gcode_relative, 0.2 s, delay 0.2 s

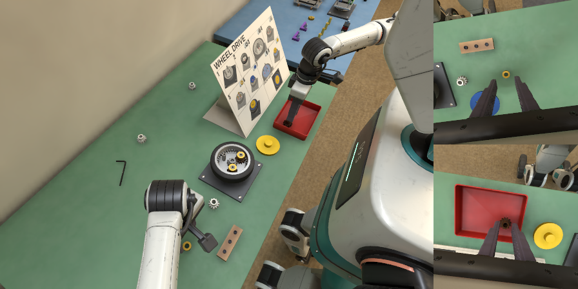R 314 -310 62, 0 0 -100, 2 100 0, 28. L 400 248 94, 0 0 -100, 2 100 0, 42. Base. Camera 254 344 730, 28 -49 -82, -86 -50 0

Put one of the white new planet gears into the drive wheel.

M100 (base) -0.8 0.1 -0.2
